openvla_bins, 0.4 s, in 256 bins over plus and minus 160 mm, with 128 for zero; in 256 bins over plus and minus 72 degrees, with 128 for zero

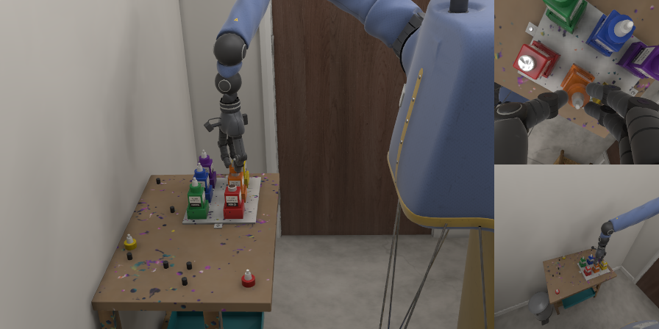R -38 -3 1772, 6 89 46, -39 -40 83, 23, tips 0 -23 175, 15 23 177, -15 22 177. Base. Camera 946, -6 -89 -46

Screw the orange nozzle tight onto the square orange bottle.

129 134 130 128 134 131 14 128 128 128 128 128 128 128 128 128 128 128 128
